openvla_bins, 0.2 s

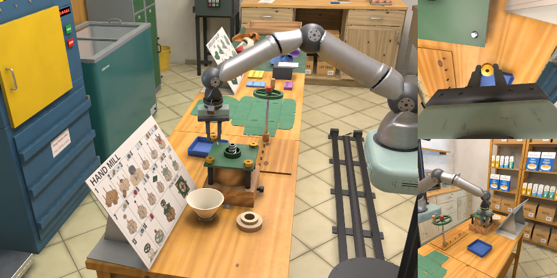R 18 -7 1570, 2 89 45, -100 2 2, 27. Base. Camera 851, -2 -89 -46

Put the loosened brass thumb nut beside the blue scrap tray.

126 147 152 129 177 153 40 128 128 128
